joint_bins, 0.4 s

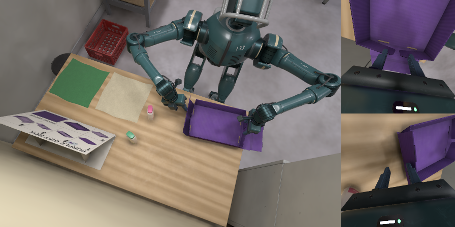R joints 98 46 -89 98 -65 77 -135, 465 -124 907, -5 44 -89, -9 89 45, 44. L joints 124 49 -120 107 -71 81 -33, 440 232 892, 2 0 -100, -99 -11 -2, 56. Torso joints 250. Base. Camera 867 -98 1883, -34 -6 -94, -32 94 5

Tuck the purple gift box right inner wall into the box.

130 119 128 127 126 128 136 103 128 128 128 128 128 128 128 136 128 128 128 128
